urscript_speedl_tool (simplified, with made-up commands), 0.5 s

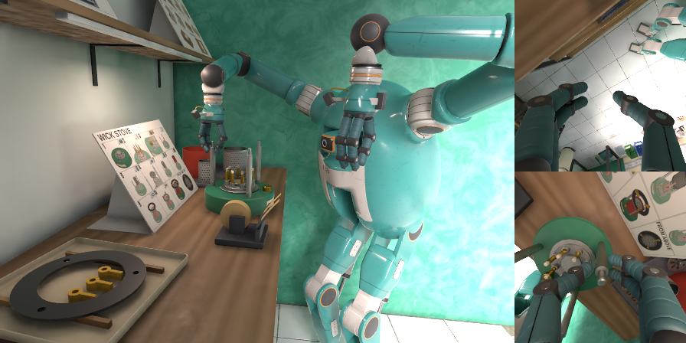R -140 196 1083, 1 100 0, -78 0 63, 20, tips 0 -19 145, 12 18 146, -12 18 146. L 203 129 644, -1 100 -1, 67 1 74, 35, tips 0 27 145, 12 -25 146, -12 -25 147. Base. Camera 386, 1 24 97, 100 -4 0

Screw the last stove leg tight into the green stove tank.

right: speedl(in_tool([-0.003, 0.001, 0.000, 0.00, 0.00, -2.00]), a=5)
right: rq_move(214)
right: set_thumb([0.000, 0.000, 0.000])
right: set_index([0.000, 0.000, 0.000])
right: set_middle([0.000, 0.000, 0.000])
left: speedl(in_tool([0.000, 0.000, 0.000, 0.00, 0.00, 0.00]), a=5)
left: rq_move(184)
left: set_thumb([0.000, 0.000, 0.000])
left: set_index([0.000, 0.000, 0.000])
left: set_middle([0.000, 0.000, 0.000])
set_base([0.000, 0.000, 0.000])
